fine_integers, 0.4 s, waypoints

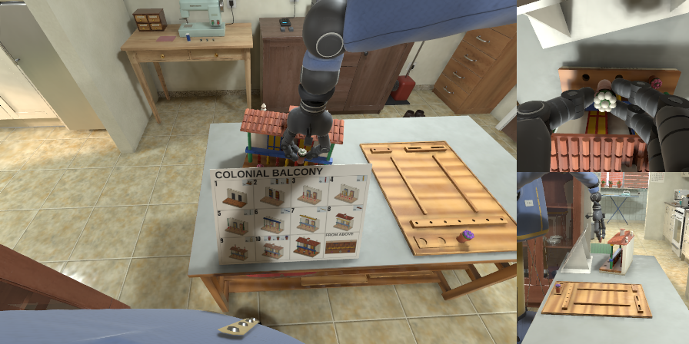R 633 91 996, 15 2 -99, -15 99 0, 18, tips 0 -21 176, 15 20 178, -15 20 178. Base. Camera 128 27 1480, 60 25 -76, 38 -93 0
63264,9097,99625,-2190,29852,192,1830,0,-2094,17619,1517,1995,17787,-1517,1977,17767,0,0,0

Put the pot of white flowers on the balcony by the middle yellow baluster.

65682,14025,92567,-2684,29786,319,364,0,-1422,17362,1517,1417,17605,-1517,1485,17606,-6,-2,2
